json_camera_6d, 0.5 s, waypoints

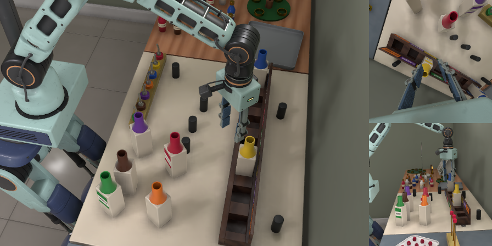R 125 11 1147, 1 63 78, -56 -64 52, 48. Base. Camera 1903, 0 -63 -77
{"arm": {"position": [0.125, 0.011, 1.147], "rotation": [-0.825, 0.444, -0.349, -0.565, -0.637, 0.524], "gripper": 0.048}, "base": [0.000, 0.000, 0.000]}

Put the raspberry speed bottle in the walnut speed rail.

{"arm": {"position": [0.020, 0.000, 1.149], "rotation": [-0.362, 0.722, -0.590, -0.932, -0.282, 0.228], "gripper": 0.048}, "base": [0.000, 0.000, 0.000]}
